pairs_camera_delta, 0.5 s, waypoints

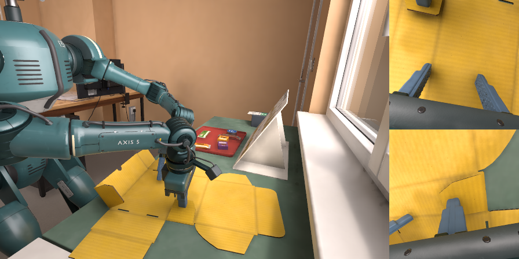R -31 191 572, 1 87 49, -23 48 -84, 0. L -72 158 696, -15 97 -18, -96 -11 24, 76. Base. Camera 380, 3 -95 -30

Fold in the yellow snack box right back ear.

R: position x=-22 y=-24 z=-12 rotation rx=-5.8 ry=-0.6 rz=+1.4 | L: position x=-4 y=+13 z=+3 rotation rx=+0.3 ry=+0.2 rz=-0.5 grip=+1 | base forward=+0 left=+0 turn_left=+0.0
